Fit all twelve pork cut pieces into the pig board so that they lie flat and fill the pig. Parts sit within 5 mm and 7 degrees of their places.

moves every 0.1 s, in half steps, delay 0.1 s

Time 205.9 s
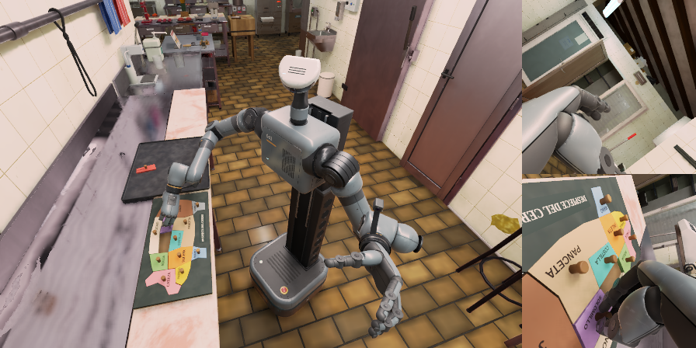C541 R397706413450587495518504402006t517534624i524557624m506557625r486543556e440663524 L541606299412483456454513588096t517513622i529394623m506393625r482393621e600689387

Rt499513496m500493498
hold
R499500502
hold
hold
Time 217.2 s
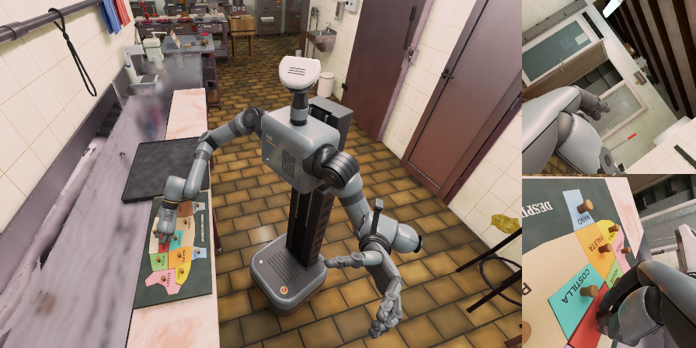C541 R400706392452587493520503402006t517536624i525559624m506558625r486543556e435667506 L541606298412483456454513588096t517513622i529394623m506393625r482393621e600690387

Rt500499500i500499500m500499500
R503498499500502500500i500501500m500501500
Rt500499500i500502500m500502500
R499496502t500499500i500503500m500503500
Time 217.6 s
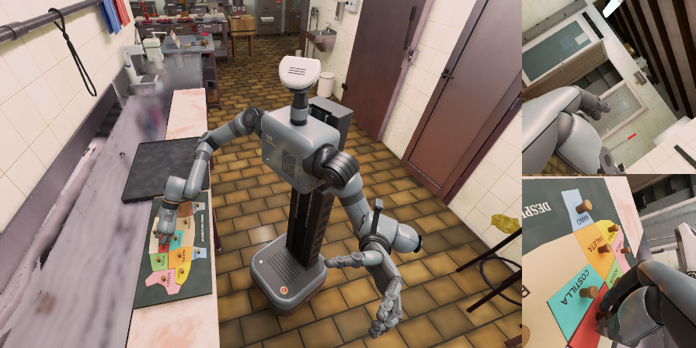C541 R400706392452587493519503402009t517533624i525559624m506559625r486543556e435667505 L541606298412483456454513588096t517513622i529394623m506393625r482393621e600690387

Rt500498500i500503500m500503500
Rt500495500i501505500m500505500r500498504
Rr500497506
Ri500502501r500498507
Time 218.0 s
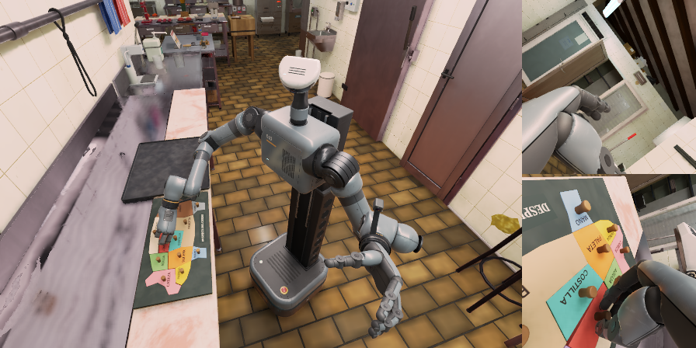C541 R400705392452587493519503402015t517531624i525563624m506563625r486543557e435667505 L541606299412483456454513588096t517513622i529394623m506393625r482393621e600690387

Rr500499506
R500498500t500498500i500501500m500502500
R500488500i500502500r500500502
R500474500i500501500r500500501
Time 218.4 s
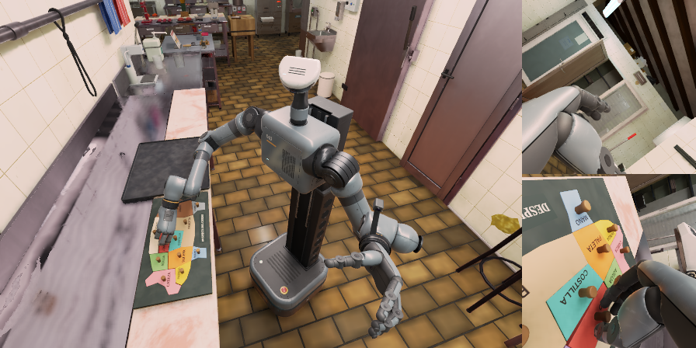C541 R400705392452587493519503402021t517528624i525565625m506566625r487540565e435667505 L541606299412483456454513588096t517513622i529394623m506393625r482393621e600690387

R500458500t500494500i501506500m500506500
R500446500t500489500i501511500m500511500
R502432501t500485500i501515500m500514500
R503422504
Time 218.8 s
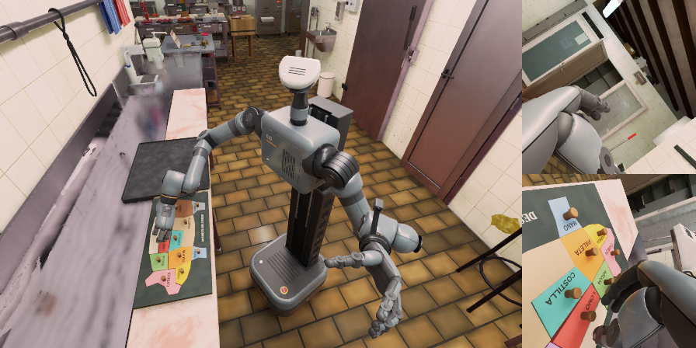C541 R400697392452587493519503402034t517522624i526572625m506572625r487540566e433664505 L541606299412483456454513588096t517513622i529394623m506393625r482393621e600690387

R507414508
R513412514
R526420528
R539436540
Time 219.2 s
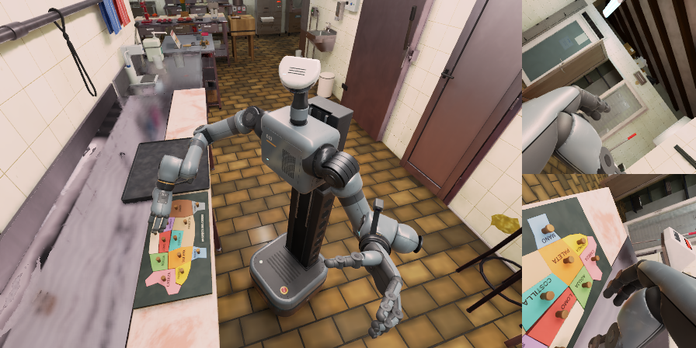C541 R402679393452587493519502402055t517511624i527583625m506582625r487540566e429657506 L541606298412483456454513588096t517513622i529394623m506393625r482393621e600690387

R548462550
R550486553
R544500548
R536502538
